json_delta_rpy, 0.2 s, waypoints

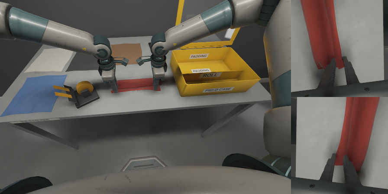R 555 -107 877, 4 0 -100, 100 -1 4, 23. L 559 122 877, 3 0 -100, -100 0 -3, 23. Base. Head -6 54. Camera 129 -7 1379, 58 -6 -82, -10 -100 0

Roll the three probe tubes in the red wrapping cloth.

{"right": {"position": {"x": -0.8, "y": 0.0, "z": 2.3}, "rotation": {"roll": 0.3, "pitch": 2.0, "yaw": 0.1}}, "left": {"position": {"x": -0.7, "y": -0.4, "z": 2.6}, "rotation": {"roll": 0.0, "pitch": 1.9, "yaw": 0.0}}, "base": {"forward": 0.1, "left": 0.0, "turn_left": 0.0}}
